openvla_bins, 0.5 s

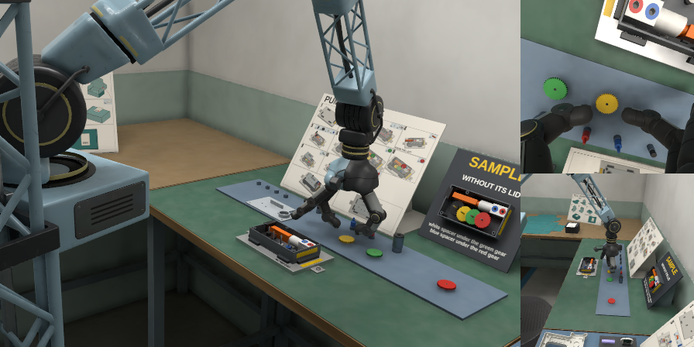R 200 128 1351, -5 95 32, -81 -22 55, 37, tips 0 -31 158, 30 123 159, 0 29 160, -30 125 157. Camera 579, 5 -95 -32

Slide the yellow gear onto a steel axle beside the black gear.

127 142 135 128 128 128 62 128 128 128 128 128 128 128 128 128 128 128 128
